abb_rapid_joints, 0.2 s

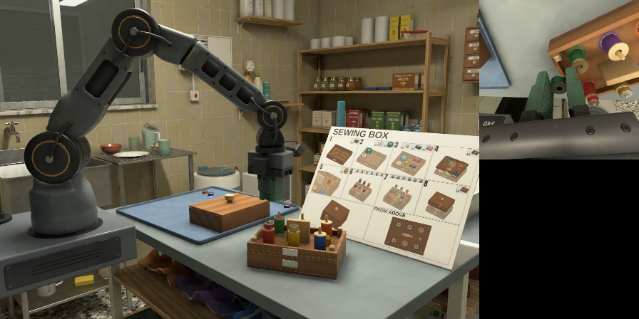R joints 35 30 99 0 52 -48, 449 -269 131, 0 0 -100, 23 -97 0, 19. Torso joints 540. Base. Camera -229 -947 381, 64 75 -17, 76 -65 -2
MoveAbsJ [34.6,29.5,98.7,0.0,51.7,-47.7], vmax, fine, tool0;
g_MoveTo 19.5;
Set_torso [540.2];
Set_base [0.0,0.0,0.0];

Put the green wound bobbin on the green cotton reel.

MoveAbsJ [37.4,32.6,95.5,-0.3,51.6,-50.2], vmax, fine, tool0;
g_MoveTo 15.8;
Set_base [0.1,0.0,0.0];
